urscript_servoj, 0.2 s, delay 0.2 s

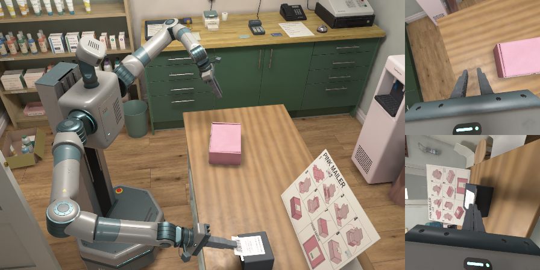R joints 89 67 -103 86 -78 10 -102, 811 -459 90, 85 33 -40, -37 -14 -92, 0. L joints 133 65 -122 124 86 -77 67, 566 379 178, 42 8 -90, 17 -98 0, 28. Torso joints 632. Base. Camera 900 -1169 1192, -21 74 -63, 97 26 -1
servoj([1.5483, 1.1631, -1.7926, 1.4961, -1.3570, 0.1696, -1.7868]) # right
rq_move(255) # right
servoj([2.3279, 1.1295, -2.1240, 2.1718, 1.4934, -1.3443, 1.1765]) # left
rq_move(199) # left
set_torso([0.632])
set_base([0.000, 0.000, 0.0000])

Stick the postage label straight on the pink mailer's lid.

servoj([1.6918, 1.1754, -1.8928, 1.5407, -1.4817, 0.2237, -1.6114]) # right
servoj([2.3318, 1.1313, -2.1226, 2.1736, 1.4959, -1.3474, 1.1760]) # left
set_torso([0.631])
set_base([0.000, 0.000, 0.0004])
